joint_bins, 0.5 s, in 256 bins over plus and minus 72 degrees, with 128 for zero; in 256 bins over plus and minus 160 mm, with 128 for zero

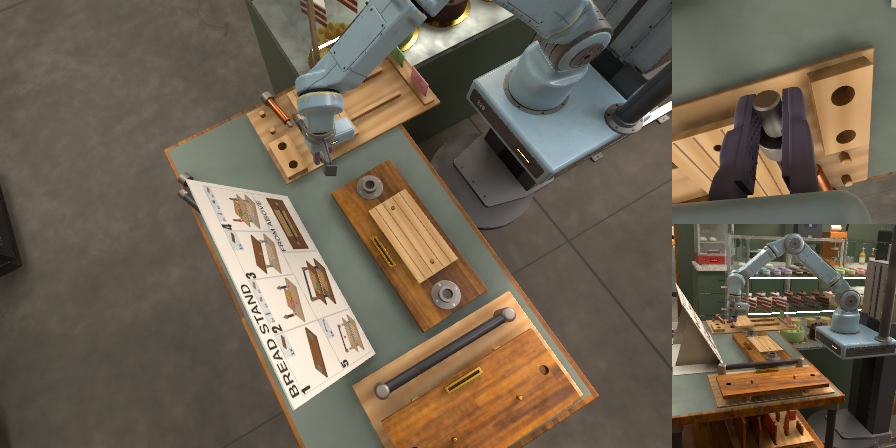R joints 13 44 6 87 -11 49 69, 662 -74 82, 15 8 -99, 99 -3 15, 15. Torso joints 523. Base. Camera 799 329 853, -11 -30 -95, -87 49 -5

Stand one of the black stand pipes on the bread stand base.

136 118 136 122 120 193 97 0 128 128 128 128
